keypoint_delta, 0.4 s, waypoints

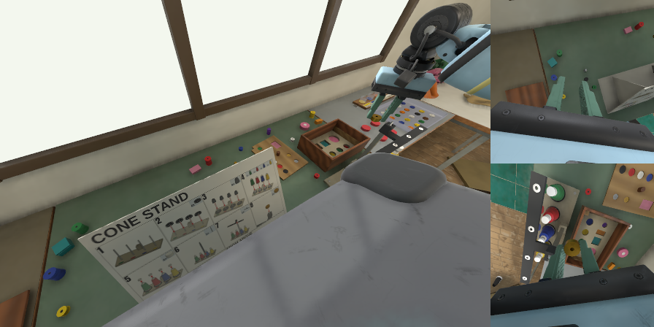R 401 286 430, 1 100 0, -89 1 46, 26. L -465 237 34, -4 86 51, 100 0 8, 26. Base. Head -30 50. Camera 1361, 0 77 64, 100 0 0

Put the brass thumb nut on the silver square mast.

R552473502480501517524501484 L500499500
